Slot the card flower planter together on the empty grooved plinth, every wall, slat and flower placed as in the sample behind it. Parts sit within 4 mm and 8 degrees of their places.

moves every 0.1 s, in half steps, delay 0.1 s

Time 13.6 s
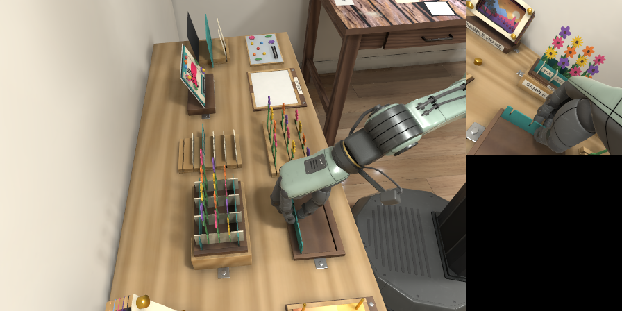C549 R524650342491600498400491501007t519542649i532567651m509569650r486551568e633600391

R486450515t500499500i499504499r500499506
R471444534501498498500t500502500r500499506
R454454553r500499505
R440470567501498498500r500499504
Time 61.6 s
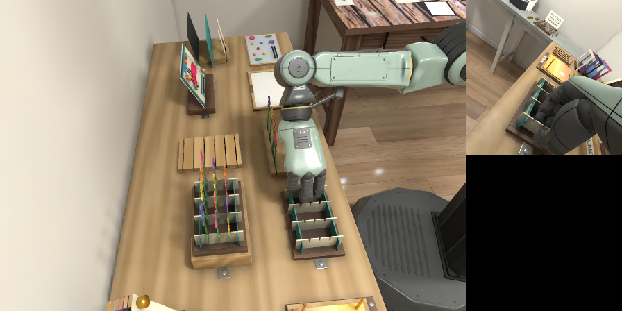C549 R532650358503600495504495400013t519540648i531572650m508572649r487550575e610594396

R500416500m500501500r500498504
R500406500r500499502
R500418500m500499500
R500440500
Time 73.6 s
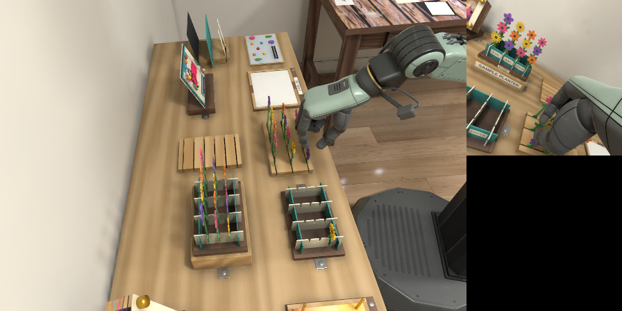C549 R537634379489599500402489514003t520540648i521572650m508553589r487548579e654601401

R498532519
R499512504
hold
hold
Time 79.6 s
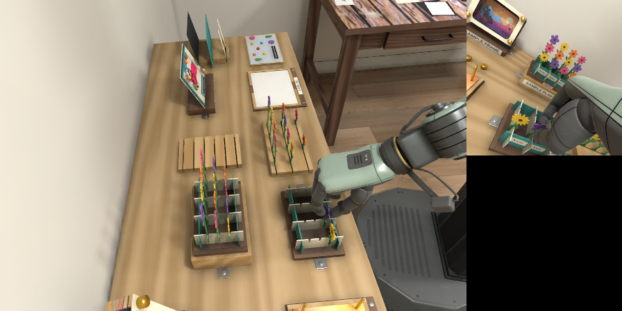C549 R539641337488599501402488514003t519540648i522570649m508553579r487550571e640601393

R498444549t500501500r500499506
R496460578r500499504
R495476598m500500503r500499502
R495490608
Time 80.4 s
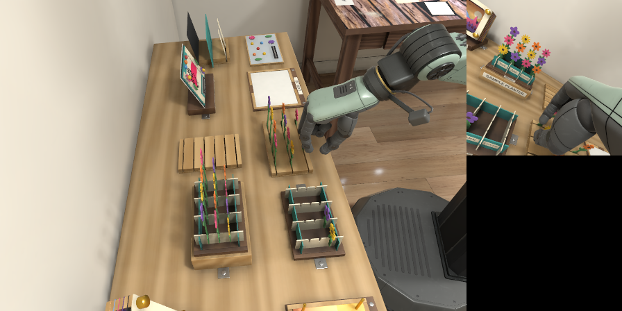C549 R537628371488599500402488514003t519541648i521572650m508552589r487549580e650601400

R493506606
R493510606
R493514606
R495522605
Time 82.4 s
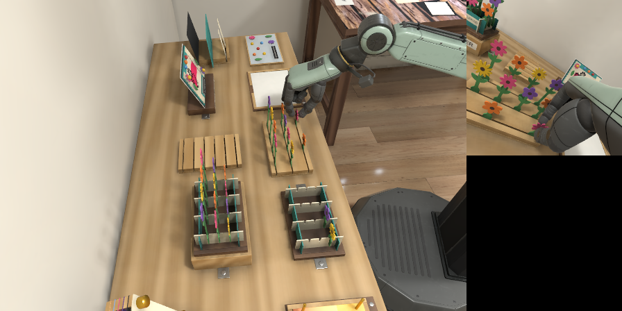C549 R535647418488599501402488514000t519544648i521569650m508552589r487549580e655601396

Rt500504500i501495500
Rt500504500i501495500
Rt500501500i500498500
R500498500t501506498i501493497m500500499r500500499
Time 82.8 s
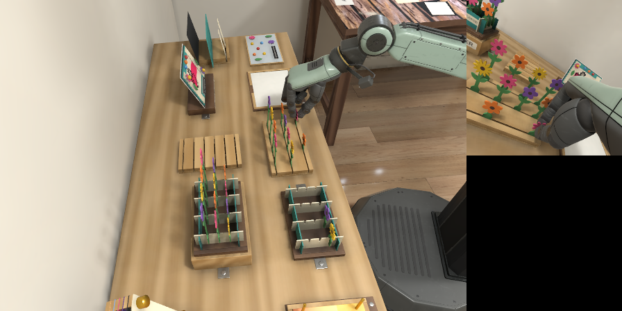C549 R534647418488599501402488514000t519547649i522565651m508552589r487549580e655601396

R500494500t501511496i502487495m500500496r500500496
R500480500t502516494i502488494
R501464498t502517493i502490495m500500496r500500496
R508448481t502516494m500500496r500500497
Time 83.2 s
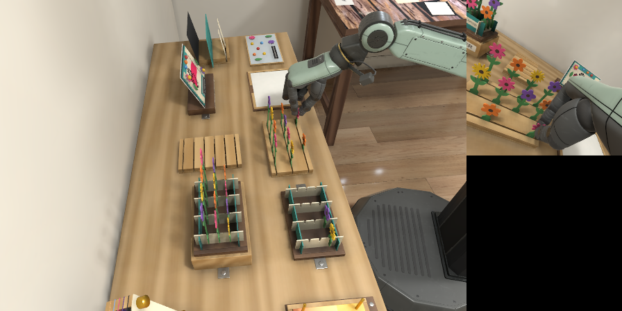C549 R534644418488599501402488514000t519547648i522562650m508552586r487549576e655601396

R514434455t502513495i502487494m500500496r500500497
R521442428t502512496m500500496r500500497
R524458407m500500496r500501497
R520472399
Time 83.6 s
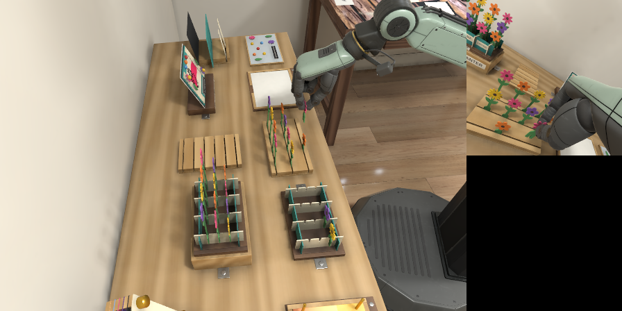C549 R538632406488599501402488514000t519549648i522564650m508553581r487549572e657601397

R510484399498498499500m500500497r500501497
R503492398
R500494399m500501498r500501498
R497496396
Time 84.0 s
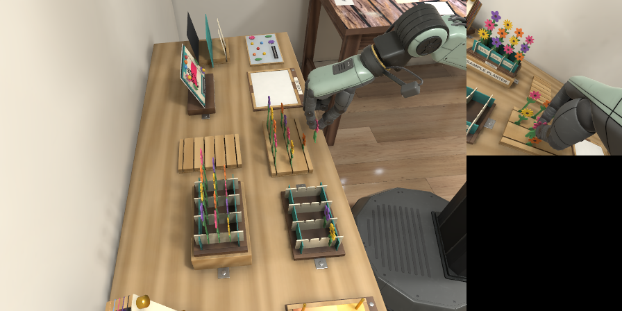C549 R540628384488599501402488514000t519549648i522564650m508553577r487550569e658601401

R495498392m500501499r500502499
R495504389
R493514391
R495524408
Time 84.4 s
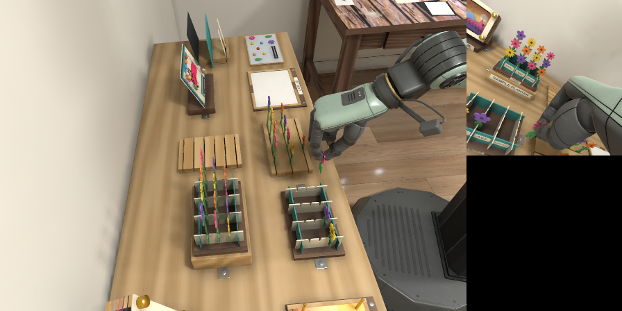C549 R539628360488599501402488514000t519549648i522564650m508554576r487552568e649601400

R497534439
R499532469
R500518490
hold
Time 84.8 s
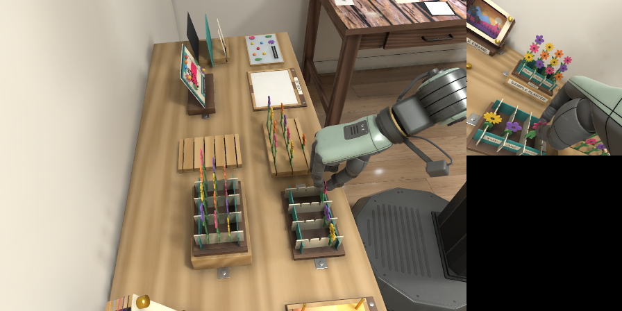C549 R538635348488599501402488514000t519549648i522564650m508554576r487552568e643601396

hold
hold
R500502500502502504500
R501504498505502506500
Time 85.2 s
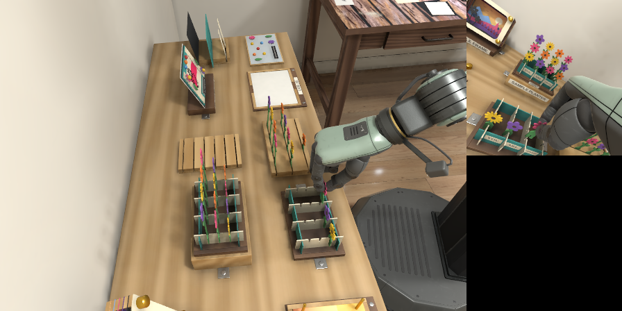C549 R538635348488599501402488514000t519549648i522564650m508554576r487552568e644601397

R503508500
R502512501
R500514500
R500516500
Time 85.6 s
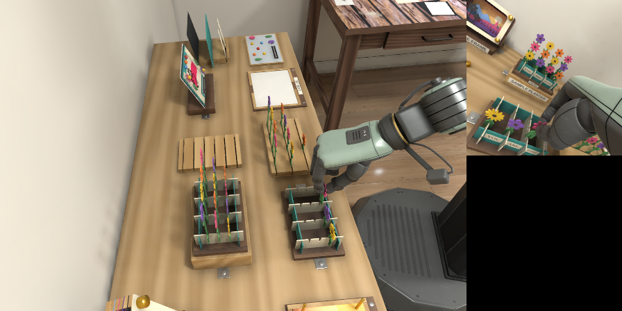C549 R538637348485599503402485514000t519549648i522564650m508554576r487552568e645601397

R500518500
R500522500
R500522500
R500520500
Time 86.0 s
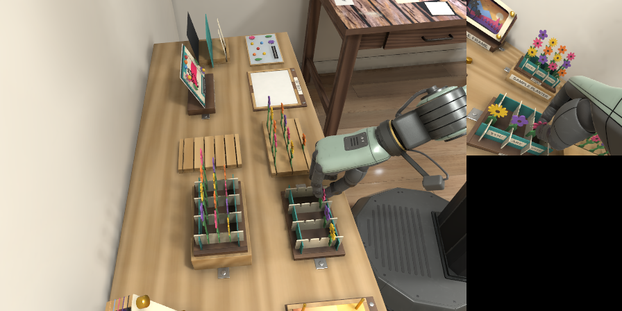C549 R538641348485599503402485514000t519549648i522564650m508554576r487552568e645601397

R500512500
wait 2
R500500500t502506498i501493498
R500498500t500499500i500499500
Ri500501500
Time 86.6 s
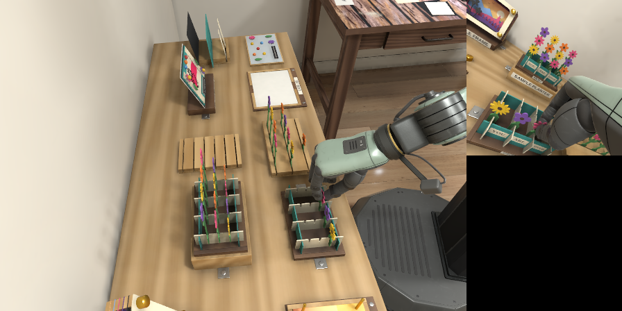C549 R538643348485599503402485514000t519549648i522564650m508554576r487552568e645601398

hold
Rt500499500
Ri500501500
R500498500t500496500i499504500
R500480500i499505499
R499456502i499504500m500500502r500499502
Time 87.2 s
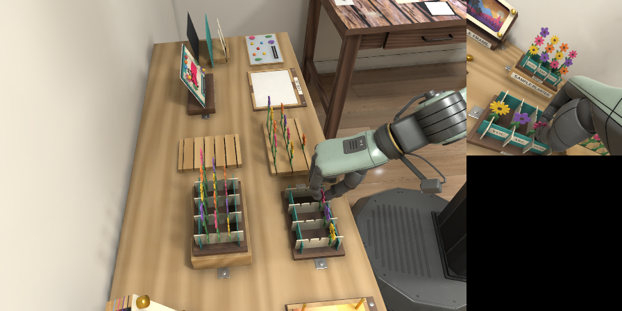C549 R538643348485599503402485514000t519546648i522567650m508554576r487552568e645601398

R498444516t501498500m500498505r500497507
R498446539t501498501i500502501m500499504r500497508
R497462563500500497500t501498501i500501500m500499508r500498508
R495476582t500498501m500501506r500499505
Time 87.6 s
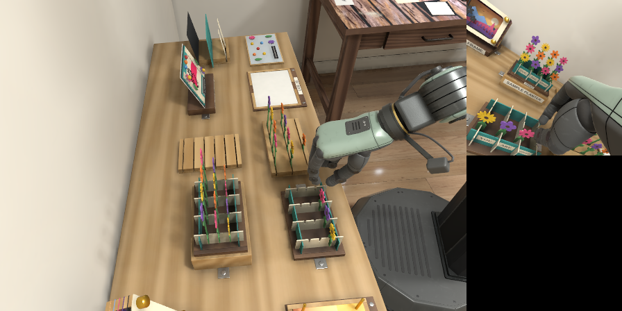C549 R538632352485599503402485514001t519542648i521572650m508552580r487549574e645601398

R496492590498500499500
R496502593m500500503r500500502
R496510593500500500500m499500503
R495516592501500498500
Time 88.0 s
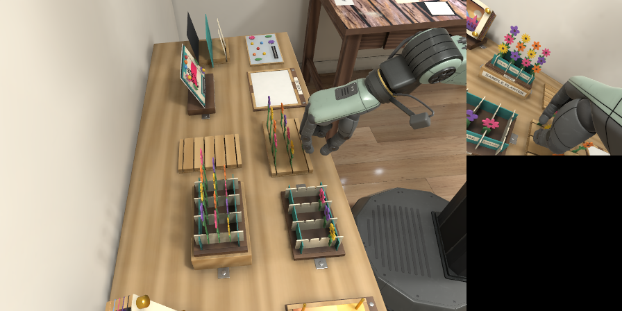C549 R537629371487599501402487514003t519540649i521572650m508553586r487548579e652601401

R494524586501500498500m500500502
R494532579498500499500
R499538557
R500536530
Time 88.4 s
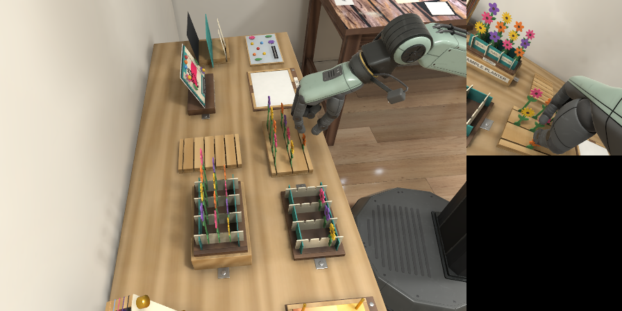C549 R536634390488599500402488514003t519540649i521572650m508553589r487548580e656601400

R499524512
hold
R500502500
hold
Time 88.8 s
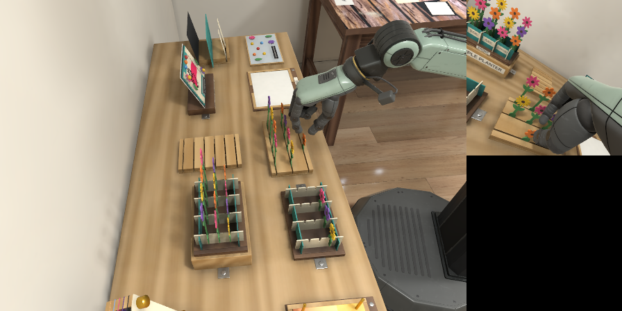C549 R536640394488599500402488514003t519540649i521572650m508553590r487548580e658601399

hold
R500506500
R500514500
R500524500
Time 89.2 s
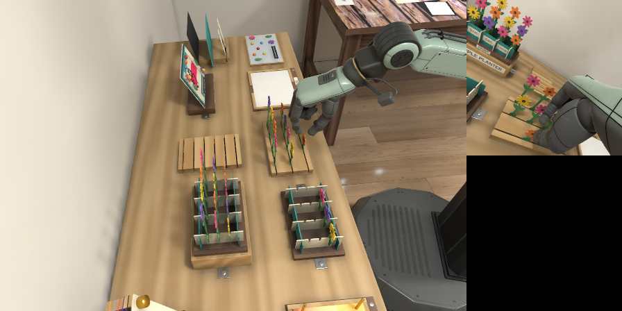C549 R536641394488599500402488514003t519540649i521572650m508553590r487548580e658601399

R500530500t500502500
R502526501t500506500i500496500
R502518501
R500512500t500506499i500495500
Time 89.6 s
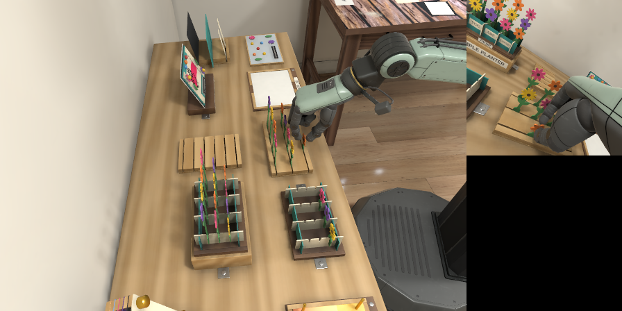C549 R536646394488599500402488514000t519544649i521570650m508553590r487548580e659600399

R500504500t500506499i500495500
Ri500495500
Rt500499500
Rt501503499i501495498m500500499r500500499
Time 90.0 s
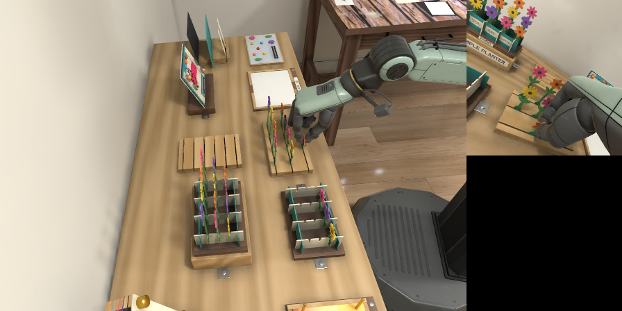C549 R536647394488599500402488514000t519548649i522566651m508553590r487548580e659600399

R500498500t501510497i502490496m500500496r500500497
R500494500t502516494i503487494r500500496
R500480500i502487495m500500496
R500464497i502486495m500500496r500500497
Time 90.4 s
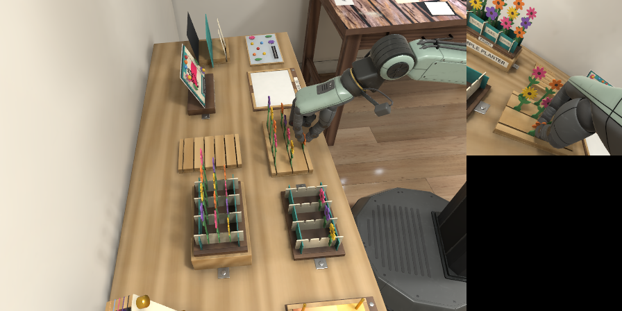C549 R536646394488599500402488514000t520549648i523565650m508553586r487549576e659600399

R501452483m500500496r500500497
R503444464m500500496r500500497
R503448441m500500496r500501497
R502458423m500500496r500501497
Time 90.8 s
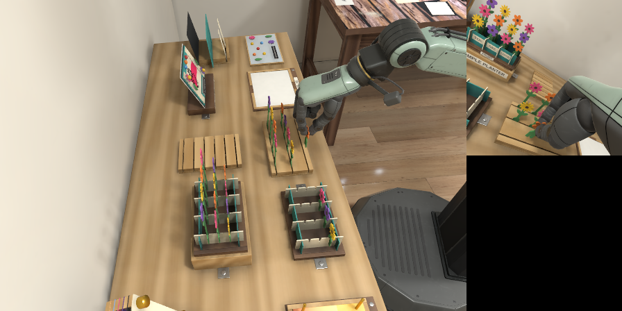C549 R537635389488599500402488514000t519549648i523564650m508553581r487549573e658601400

R501470414
R503480411m500501497r500501497
R505494412
R504510417
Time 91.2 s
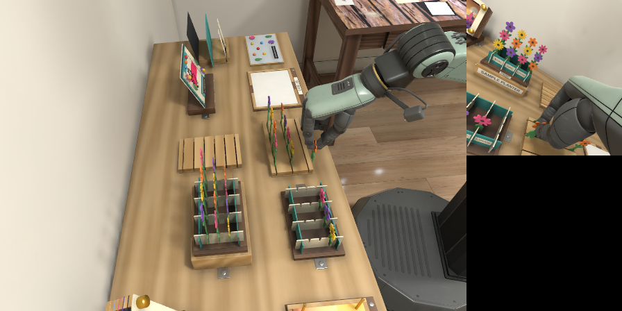C549 R537629370488599501402488514000t519549648i523564650m508554576r487550569e652601400

R502524438r500502499
R503530467
R501522488
hold
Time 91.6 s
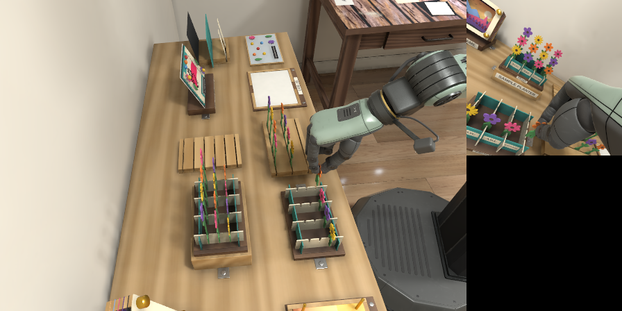C549 R538634359488599501402488514000t519549648i523564650m508554576r487552568e648601399

hold
hold
R500502500
R500504500499500502500
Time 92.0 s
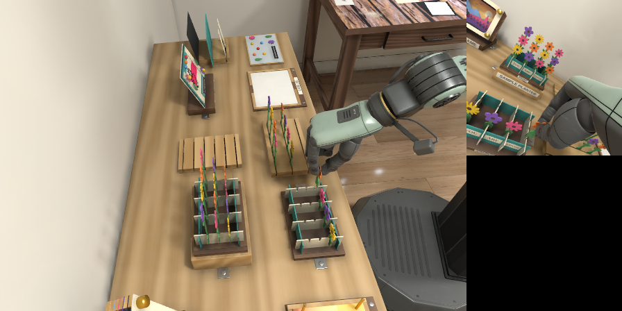C549 R538635358488599500402488514000t519549648i523564650m508554576r487552568e648601399

R502508501
R502512501
R500514500
R500514500
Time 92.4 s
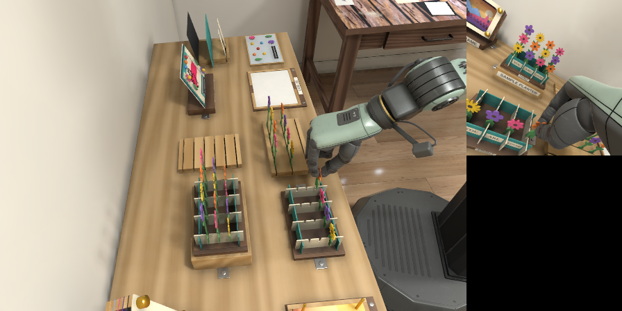C549 R538637359487599500402488514000t519549648i523564650m508554576r487552568e649601400

R500518500
R502522501
R502524501
R500520500
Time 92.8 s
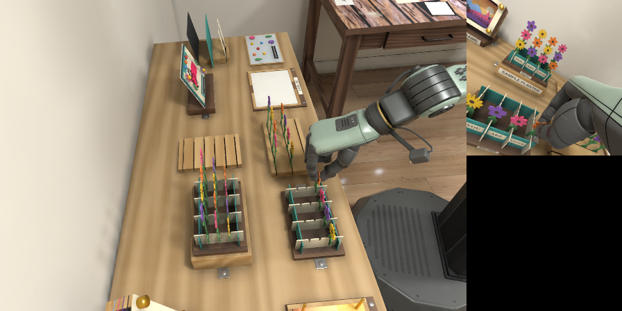C549 R538641359487599500402488514000t519549648i523564650m508554576r487552568e649601400

R500512500
hold
hold
Rt502507498i501493498
R500500500t499500500i500499500
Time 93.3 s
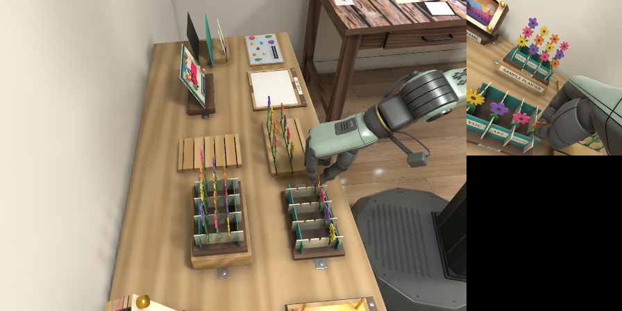C549 R538643359487599500402487514000t519549648i523564650m508554576r487552568e650601400

Rt500499500i500501500
hold
Rt500499500
R499498502i500501500
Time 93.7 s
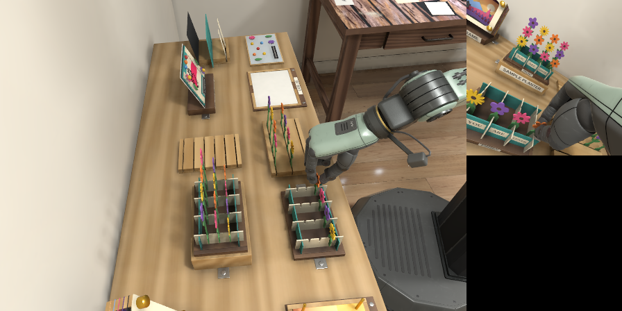C549 R538643359487599500402488514000t519547648i522566650m508554576r487552568e650601400

Rt500495500i499505500m500500501r500500501
R498478499t501493500i499507499m500500502r500498505
R500454500i499505500m500499508r500499506
R495442516t500497500m500499505r500499506
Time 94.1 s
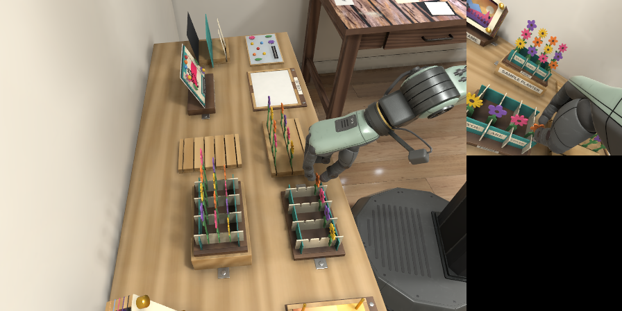C549 R538639359487599500402487514002t520542648i522571650m508554577r487551571e650601400

R487444536m500499508r500499506
R479454557m500500506r500498505
R472468575m500500506r500498504
R469480585501500498500
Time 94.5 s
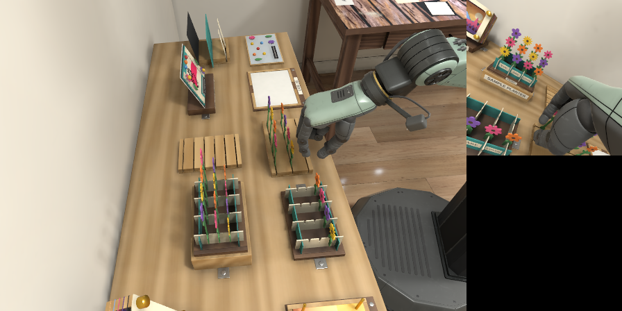C549 R534628368487599499402488514003t519540648i521573650m508552587r487549578e648601399

R470488588
R469502585
R472518579
R480528558
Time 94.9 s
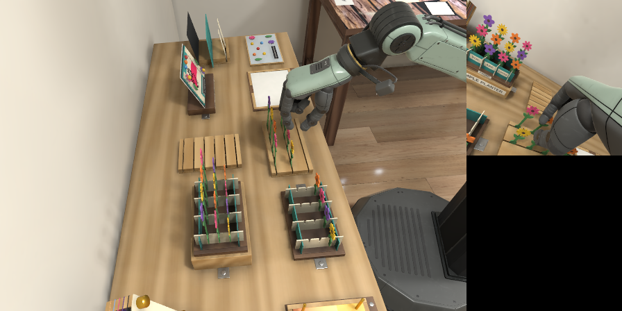C549 R528627387488599499402489514003t519540648i521573650m508552589r487548580e646601398

R490532533
R496524512
hold
hold
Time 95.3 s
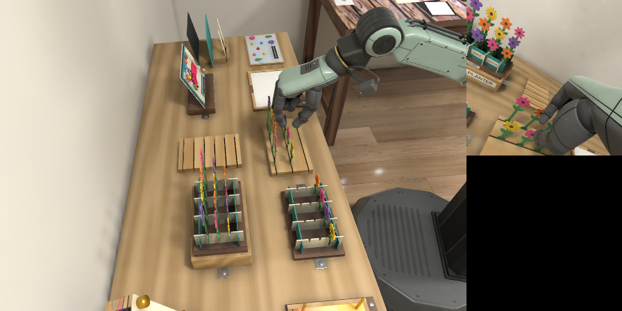C549 R526633394488599500402488514003t519540648i521573650m508552589r487548580e646601398

R500508500
R502518501
R502526501
R500528500i500498500
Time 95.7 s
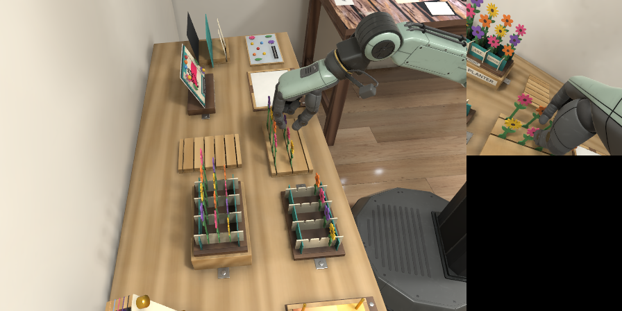C549 R526635394488599500402488514003t519540648i521573650m508552589r487548580e646601398

R500526500t500503501i500495500
R500518500i500494500
Rt500504500i501494500
R500502500t500506500i501494500
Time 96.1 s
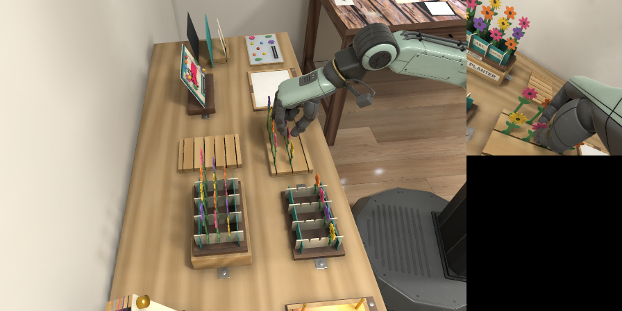C549 R526640394488599500402488514000t519543649i522568651m508552589r487548580e647601399

Rt500506500
Rt500505500
Rt501503498i501495498
R500498500501500498500t501508496i502489496m500500498r500500498
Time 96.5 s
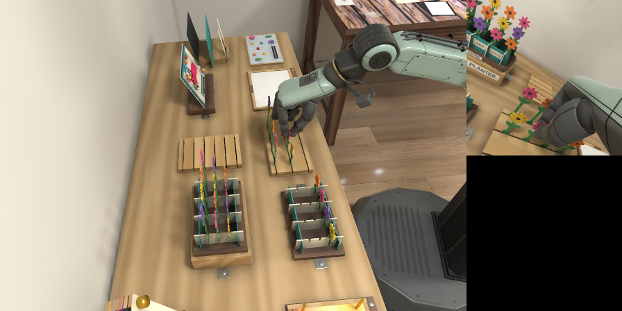C549 R526640394488599500402488514000t519547649i522565651m508552589r487548580e648601399

R500492500t502514495i503484494m500500496r500500496
R500476500t501516494i502484494
R502460497m500500496r500500496
R514440488t502515495m500500496r500500497
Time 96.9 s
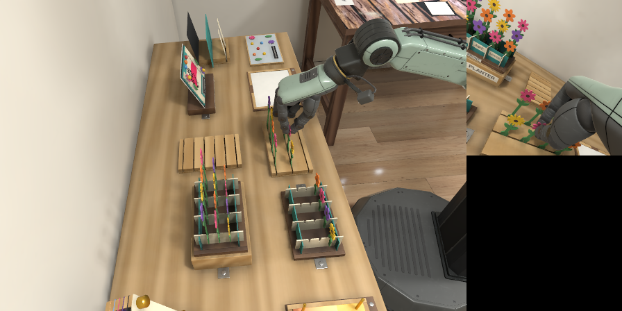C549 R526637394489599501402489514000t519547648i522562650m508553585r487548576e647601399

R530428475m500500496r500500497
R549434457500500500500m500500496r500501497
R559446440
R551460421m500500496r500501497
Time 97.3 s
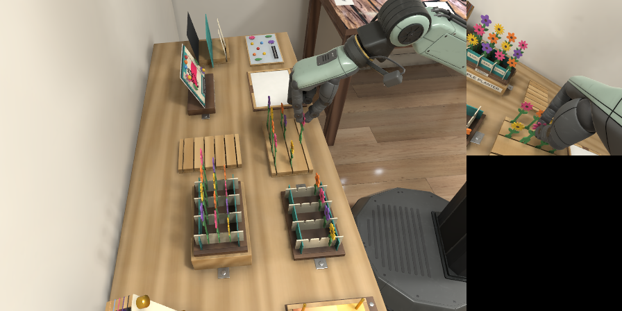C549 R534622386488599501402488514000t519547648i522562650m508553580r487549572e649601399

R534474405
R514482397m500501497r500501497
R499486393
R492490393
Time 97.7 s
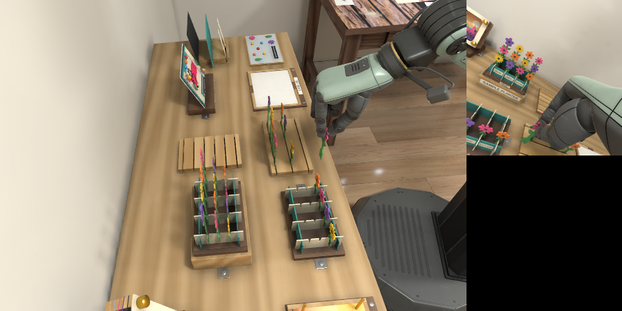C549 R540616366488599501402488514000t519547648i522562650m508553576r487550568e648601399

R488494392r500502499
R485500392
R485508395
R486528403
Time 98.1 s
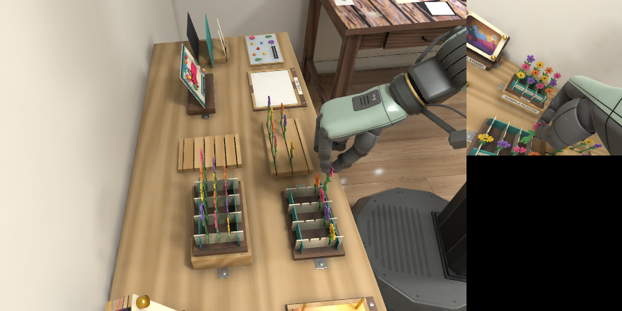C549 R537616342488599501402488514000t519547648i522562650m508554576r487552567e636600391

R488546417
R492552448
R497548478
R499530494
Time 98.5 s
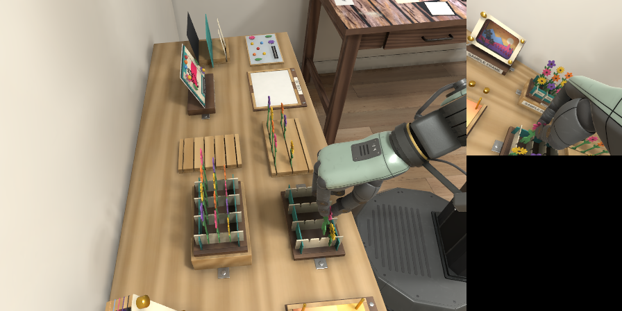C549 R534625327489599501402489514000t519547648i522562650m508554576r487552567e630599383

hold
hold
hold
hold
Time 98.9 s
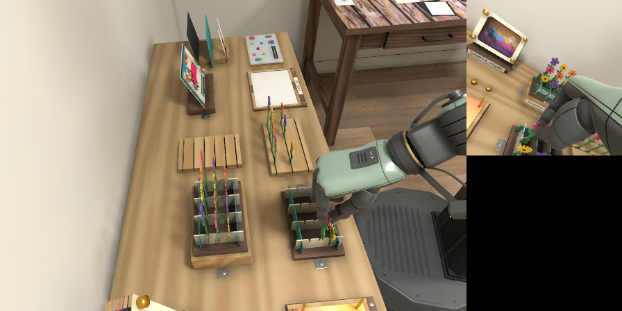C549 R534628327488599501402488514000t519547648i522562650m508554576r487552567e631599384

R500502500499500502500
R499504502
R499506502
R498510499
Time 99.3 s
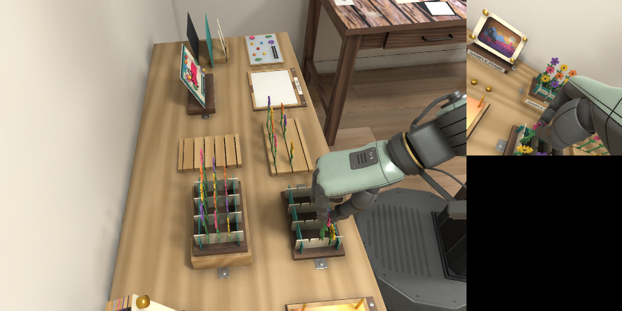C549 R534628327488599500402488514000t519547648i522562650m508554576r487552567e631599384

R500514500
R500516500500502500500
R500518500
R500520500
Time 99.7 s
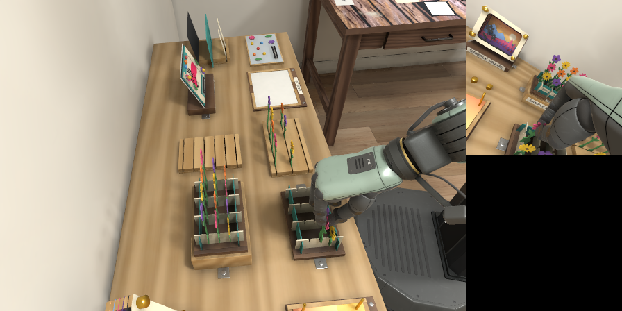C549 R534631327488599500402488515000t519547648i522562650m508554576r487552567e632599384

R500524500
R500522500
R502514501
hold
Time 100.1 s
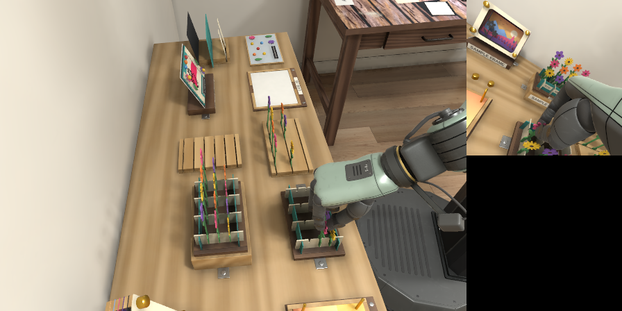C549 R534635326488599500402488515000t519548648i522562650m508554576r487552567e632599385

hold
R500500500t502511496i502489496
R500498500t501504499i501496499
Rt500499500i500501500
hold
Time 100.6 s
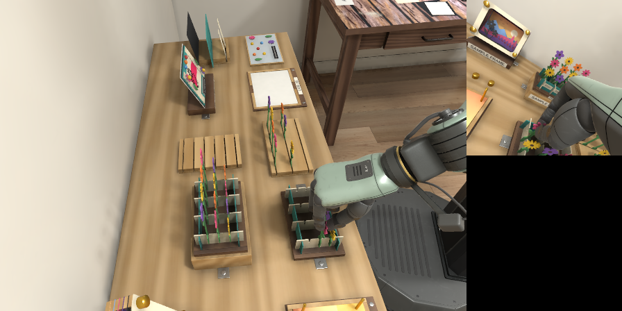C549 R534636327488599500402488515000t519547648i522563651m508554576r487552567e632599385

Rt500499500
Ri500501500
R500498500t500497500i499503500
R500478500t501493500i499508499m500499504r500498504
R499454502m500497505r500497507
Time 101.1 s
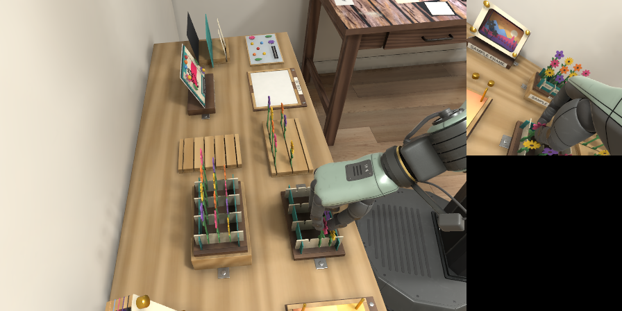C549 R534635327488599500402488515000t519544649i522566650m508554576r487552567e632599385

R497444520t500497500m500500506r500497508
R494444546m500500504r500499507
R492458575t500501500i500500501m500500503r500499505
R491476597m500500503r500500504
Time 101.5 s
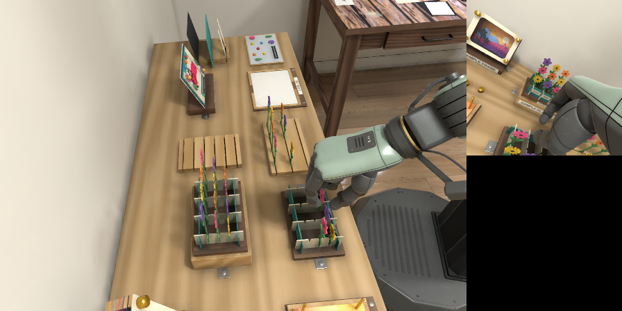C549 R533623333487599500402488515004t519539649i521573650m508552583r487549577e632599386

R489490605
R489498605m500500503
R489502605
R489502605m499500503
